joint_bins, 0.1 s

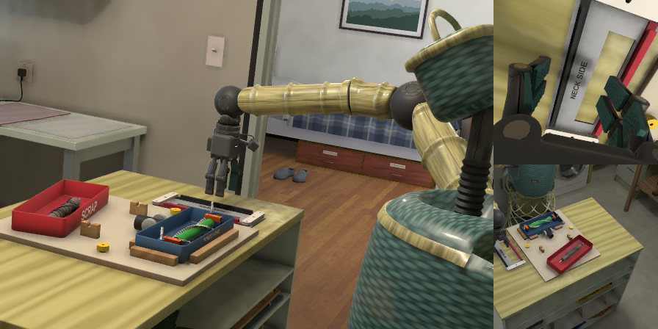R joints 123 28 46 68 -52 -79 -1, 921 -266 65, 0 0 -100, -43 90 0, 74. Torso joints 440. Camera -547 1063 575, 70 -68 -22, -67 -73 11

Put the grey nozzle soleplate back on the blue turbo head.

125 126 127 126 128 131 127 168 128
